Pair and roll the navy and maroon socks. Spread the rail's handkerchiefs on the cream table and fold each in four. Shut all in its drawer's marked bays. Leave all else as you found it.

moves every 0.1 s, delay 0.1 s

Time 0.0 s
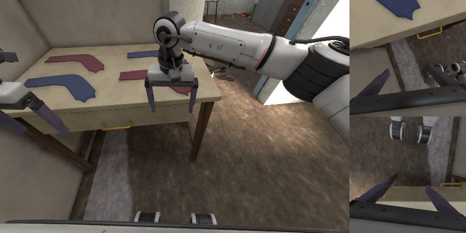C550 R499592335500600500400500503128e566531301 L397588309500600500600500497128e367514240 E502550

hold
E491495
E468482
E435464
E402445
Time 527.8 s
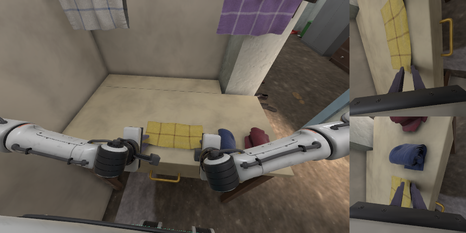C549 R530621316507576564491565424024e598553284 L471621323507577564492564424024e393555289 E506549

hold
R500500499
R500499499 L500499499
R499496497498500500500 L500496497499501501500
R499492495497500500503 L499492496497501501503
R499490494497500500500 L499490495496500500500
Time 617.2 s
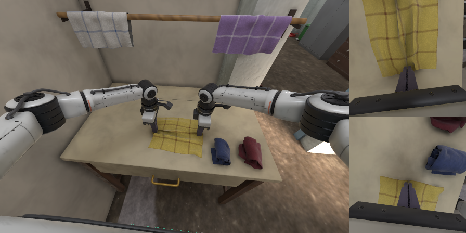C549 R533642344500600500489500401002e580548292 L476642350500600500489500401002e420556303 E506549

R501478500501500499500 L499478500
R501476500501500499500 L500476501502500500500
R500474500502500500500 L499475501e495485502
R500472501503500500500 L499472502503500500500
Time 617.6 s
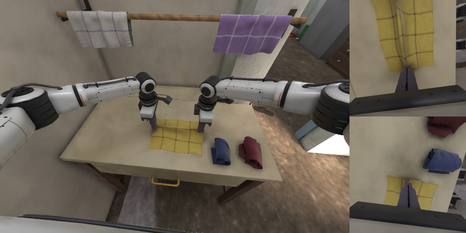C549 R534633344501600503489503401002e583542292 L476633350501600502489502401002e417552303 E506549

R501470502504500499500 L499471502505500500500
R501470503505500499500 L499470503505500500500
R501470503506500499500 L500470504505500500500
R501472503505500499500 L500472505505500500500
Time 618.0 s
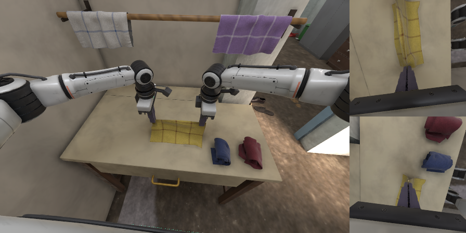C549 R534620345501600509489509401002e588534291 L476620351501600509489509401002e414546303 E506549

R501475505505500499500e505484497 L500475506506500500500
R501479508507500499500e504483497 L500479509508500499500
R501482511509500499500 L501482512509500499500
R501486514510500499500 L502486514509500499500
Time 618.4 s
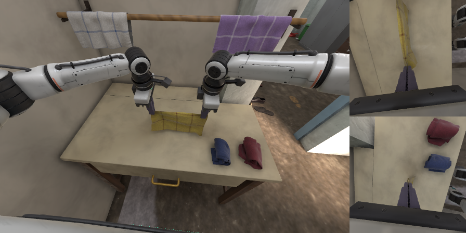C549 R534609348502598519489519402002e590527290 L476609354502598519489519402002e410542302 E506549

R502490515509500499500 L502489516509500499500
R502494510 L501494510
L500498503502500500500
hold
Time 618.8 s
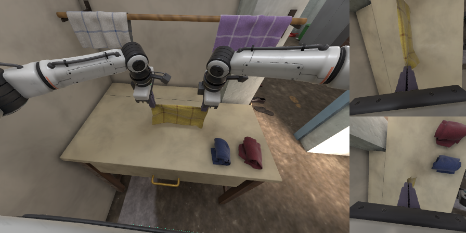C549 R534604353504595530490530405002e591524289 L477604360503595530489530405002e409540302 E506549

L499501500
hold
hold
L499501500
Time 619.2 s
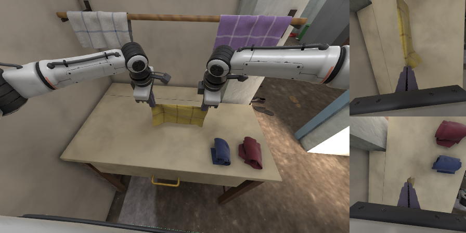C549 R534604353504595530490530405002e591524289 L477604360503595531489531405002e409540302 E506549

hold
hold
hold
hold
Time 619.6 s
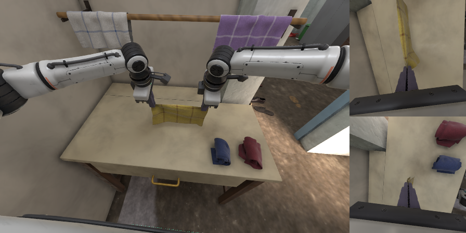C549 R534604353503595530490530405002e591525289 L476605360504595530489531405002e409540302 E506549

hold
hold
hold
hold
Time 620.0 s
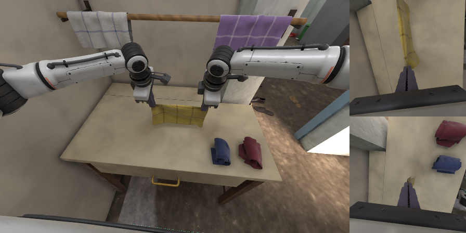C549 R534604353503595530490530405002e591525289 L476605360504595530489531405002e409540302 E506549

hold
hold
hold
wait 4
R500505500501500500500 L500505499
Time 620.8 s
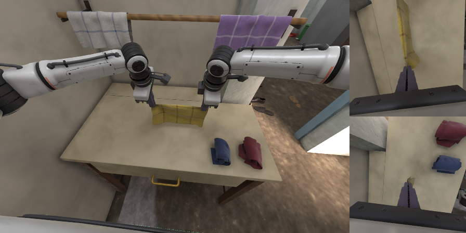C549 R534604353503595530490530405002e591525289 L476605360504595530489531405002e409540302 E506549

R500510499502500500500 L500510499501499500500
R500513497 L499512498
R500513496502500500500 L499512496502500500500e496502498
R500512495502500499500 L499512494
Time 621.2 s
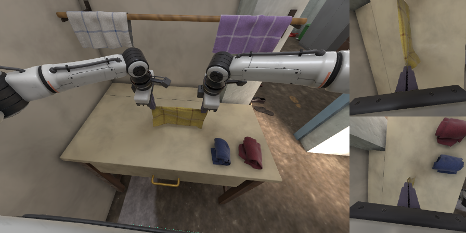C549 R534608353503595532490532406002e592526289 L476608359503595531490531406002e409542301 E506549

R500511494502501499500 L499511493502500500500
R500510491503500500500 L499510491503500500500
R499509488503500500500 L498509489503500500500
R499507485504500499500 L498507486504500500500
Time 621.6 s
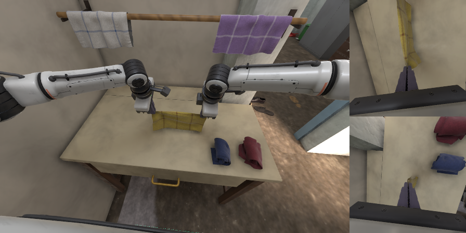C549 R534613350504593535490536407002e593528289 L476613356504594535490535407002e406543300 E506549

R499507483504500499500e504498498 L498507483504500500500
R498508483503500500500 L498508482504500500500
R498509484503500500500 L498509484504500500500
R499512484504500499500 L498511485503500499500
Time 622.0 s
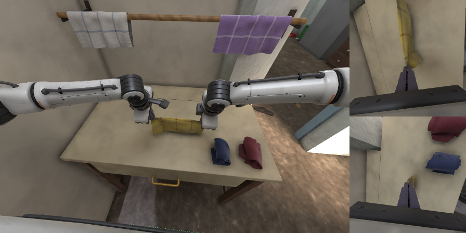C549 R533616343504591541490541409002e595528288 L475616349504591540490541409002e402546298 E506549

R499513485504500499500 L498513485503500499500
R499513485503500499500 L498513485503500500500
R499513485503501499500 L499514485503500500500
R499514486503500500500 L498514486504499500500
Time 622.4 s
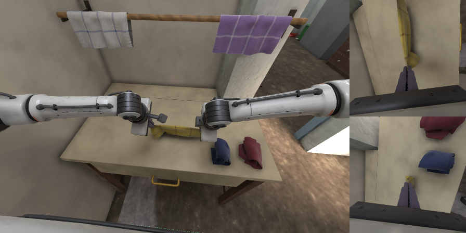C549 R533621336505589546490546412002e596532288 L475622342505589545490545411002e399549295 E506549

R499515487503500500500 L498515486504499500500
R499515487503500499500 L498514487503500500500
R499514487504500499500 L498514487503500500500
R499514487504500500500 L498514487503500500500
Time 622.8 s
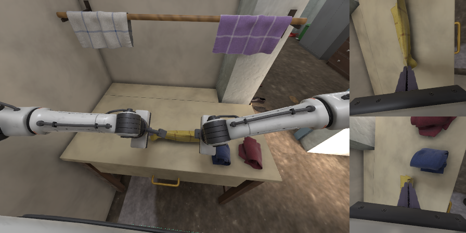C549 R532628330506586550490551414002e595537288 L474628336505586550491550414002e397554293 E506549

R499514488503500500500e494509502 L499513488504500500500
R499513488503500499500e493510502 L499513489504500500500e499508497
R499512489504500499500e495513501 L498513489504500500500
R499512489504500499500 L499511489504500500500
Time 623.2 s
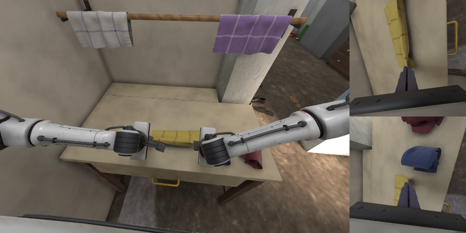C549 R531634325506583555491556417002e593542289 L473634331506583555491555417002e397558291 E506549

R499510490504500499500 L499510489504500500500
R499509490504500500500 L499509491504500500500
R500507490504500500500 L499508490504500499500
R500505491504500499500 L499505491504500499500
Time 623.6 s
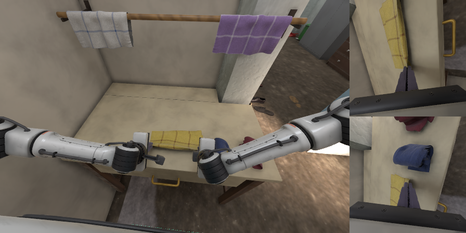C549 R531638320507579560491561421002e591548289 L473638326506580560491560421002e397563289 E506549

R499504492503500499500 L498503492503500500500
R499502496502500500500 L499502495502500500500
hold
R501500500
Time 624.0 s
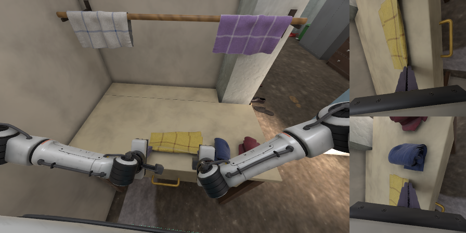C549 R530640317507576564492565424002e590552288 L473640323507577564492564424002e396566287 E506549

hold
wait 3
L500499500
hold
hold
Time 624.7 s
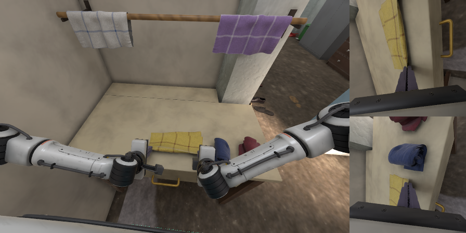C549 R530640317507576564492565424002e590552288 L473640323507577564492564424002e396566287 E506549

hold
R500499499500501499506 L499500500500500500506
R500498498500501499515 L499499499500500500515
R499498497 L499498498
R500498497500500500522 L499498498500500501522
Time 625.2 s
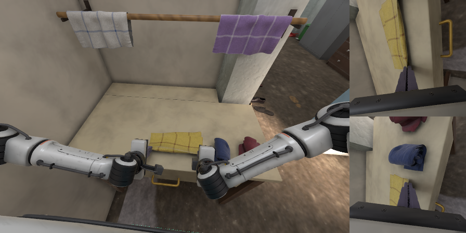C549 R530640316508576564491565424013e589552289 L472639323507577564492564424002e396565287 E506549

R499498498
R499498499 L500499499
R499499499 L500499499
hold
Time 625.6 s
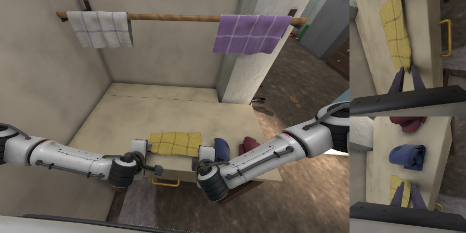C549 R530639315508576564491565424024e589552289 L472639322507577564491564424024e396565287 E506549

hold
R500496497498500500500 L500496498499500500500
R500492494497500500503 L499492496497500500503
R500489494496500501500 L499489495497500500500
R499489494496500501505 L499489495496500500505
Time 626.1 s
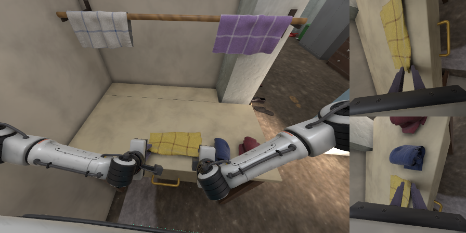C549 R530637314508578562491563423024e590550289 L472637321507578562491562422024e395564287 E506549

R499490496496500501500e504487501 L500490495495500500500
R499491498495499501500 L500491496495499500503
R499492501493496500500 L501492497495496500500
R499495503492492500505 L502494498493493499500
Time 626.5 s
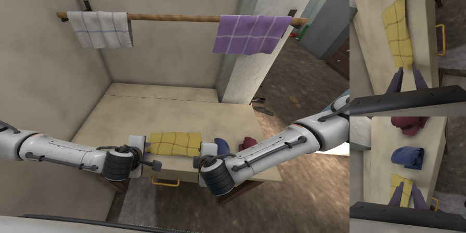C549 R530633312506582557491557419029e592545289 L472633319507582557492557418032e394561287 E506549

R498495511492489500500 L503495499492490497500
R497495518491487500503 L504496499492488497505
R495496525490485500500 L506496499491487497500
R494496530490485501503 L508496499491487497503e513498510
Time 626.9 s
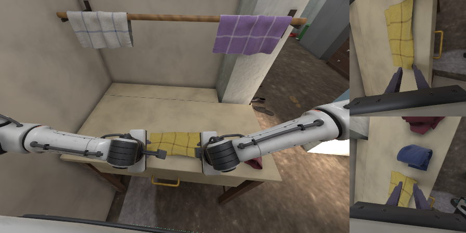C549 R529630317498589546505546411037e597537287 L473630318502588548505547412037e397560290 E506549

R494496532490485501500 L509497499491487497500
R493497532490484501503 L510497499491486497504
R491498527490484501500 L510498499490486496500
R490499521491484500500 L510499499491486496500
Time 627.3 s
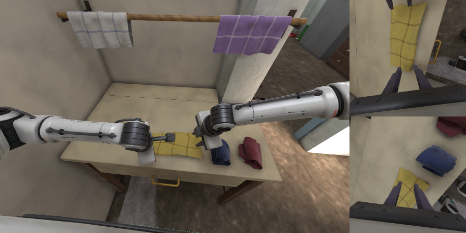C549 R526629330488595530525532409043e597530287 L477629318497594535526534410044e404561294 E506549

R489500515494483498500 L510500500494484496500
R489500511496481497500 L511501500496483496500
R490501508498481496500 L511501500498482496500
R490501508499481496500 L511500501499482495500
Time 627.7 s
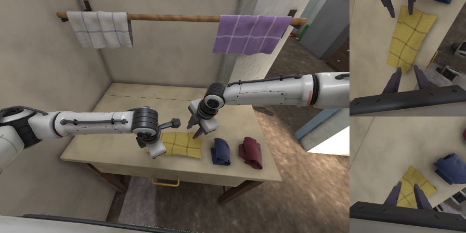C549 R521628338484597516549522415043e590532290 L481629317496597524549522416044e409563296 E506549

R489501509499482496500 L511501501499482495500
R489502508498482496500e477505508 L511502501498482496500
R489503507498482496500 L511502501498483496500e510505502
R489502507499483496500 L511502501499483495500e510503502
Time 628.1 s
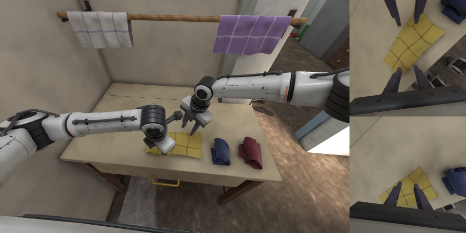C549 R517629342487599509571516432043e581535293 L486629318497598520572516433044e414567297 E506549

R489502507499483496500 L512502500499483496500e510506501
R489502506499484496500 L512503500499484496500
R489503506499485496500 L511503500499485496500
R489504505499485497500 L510503500499486496500
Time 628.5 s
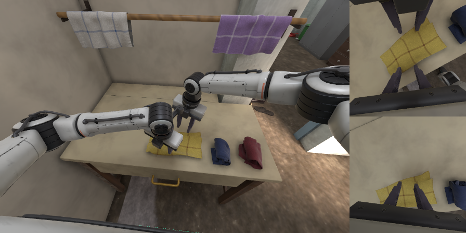C549 R512630345491600504587510452043e571538295 L492630318498598517588510453044e418569297 E506549

R490504504499486497500 L510504501499487496500
R491503504499487497500 L510504501499487497500
R491504503499488497500 L510504501499488497500
R491504503499489497500 L509504500499489497500
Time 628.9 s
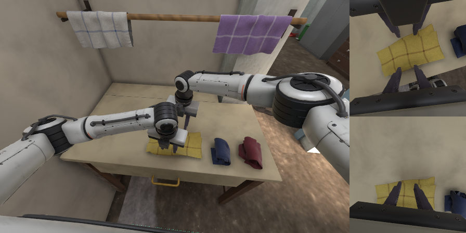C549 R507631347496600500596504472043e561541296 L496631318500599515596504473044e422572296 E506549

R492503503500490498500 L508504500499490497500
R493503502500491498500 L507503500499492498500
R496502501 L504502500500495499500
hold
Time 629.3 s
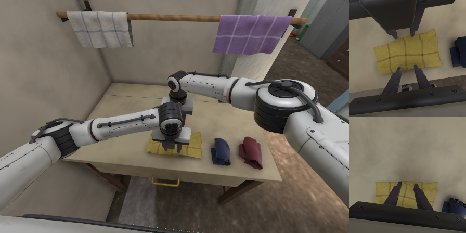C549 R504633348499600498599500488043e552544295 L500633318502599514599500488044e425575296 E506549

R500500501500500500500
hold
hold
R500505498499500500500 L499504501499500500500
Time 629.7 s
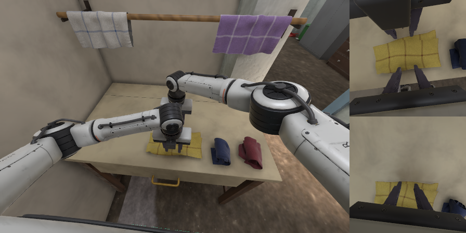C549 R503633348500600498599500489043e551545295 L500633318502599514599500489044e425575295 E506549

R500510496498500500500 L499509501
R499513495497500501500 L499512501498501500500
R499513496497500501500 L499513501
R499512497497500500500 L499512500498500501500
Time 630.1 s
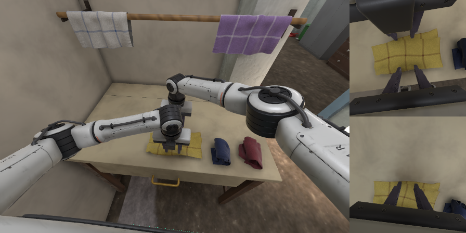C549 R503637347499600495599500489043e549547294 L500637319502599512599500489044e425576295 E506549

R499509497497500500500 L499510500
R500507498 L500508500
R501506500 L500506500
R500506501 L500505500
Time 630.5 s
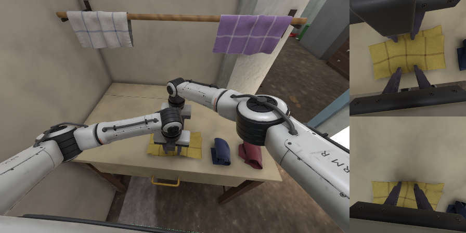C549 R503641345499600491599500489043e545551293 L499641319501599510599501489044e426578294 E506549

R500505500 L500504500
R500503500 L500503500
R500503500 L500503500
hold
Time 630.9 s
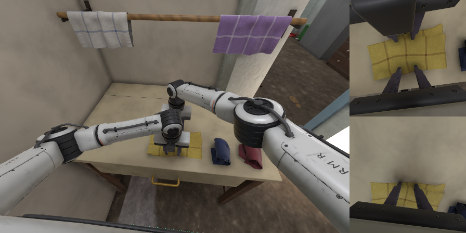C549 R503643346499600491599500489043e544553292 L499643319501599511599500489044e426578294 E506549

R500504500 L500504500
hold
hold
R500503500500500500490 L500504500499500500490
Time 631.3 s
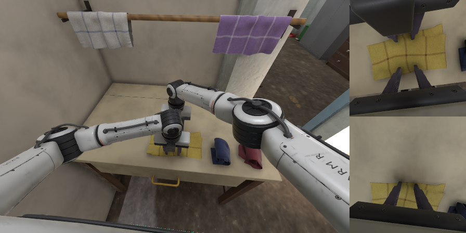C549 R503643346499600492599500489043e543553292 L499643319501599511599500489044e426578294 E506549

R500503500500500501490 L500504500499500500490
R500503500500500501490 L500504500500500500490
hold
hold
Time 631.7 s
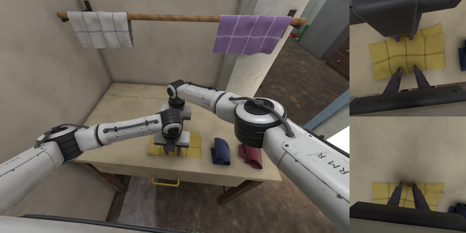C549 R503643346499600492599500489034e544553293 L499643319501599510599500489034e426578294 E506549

hold
R500504500499500500492 L499504499500500500490
L499504499500500500490
R499503499 L499504500499500500490
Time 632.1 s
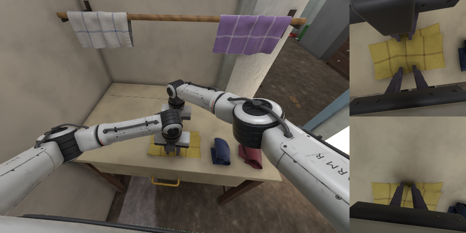C549 R503643346500600492599499489026e543553292 L499643319501599511599500489034e426578294 E506549

L499504500499500500496
L500504500500500500503
hold
R500504500500500501490 L499504500500500500493
